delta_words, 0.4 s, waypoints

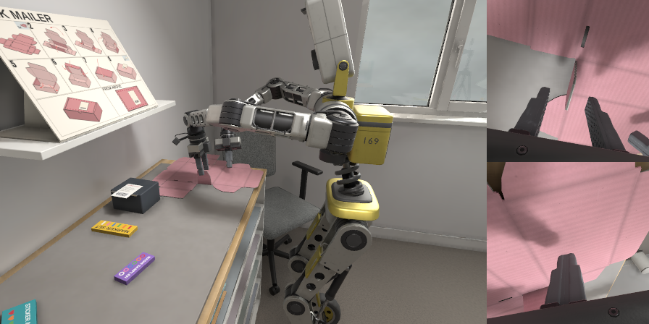R -56 489 1198, 7 84 -54, 98 -16 -12, 0. L -154 462 1081, 16 99 -3, 22 -1 98, 45. Base. Camera 543, 0 37 93, 100 -1 0

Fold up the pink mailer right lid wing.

R left 1 down 22 tipnear 1 ccw 1 tipright 1 L right 66 down 4 near 34 tipaway 4 ccw 1 tipleft 4 B500500500
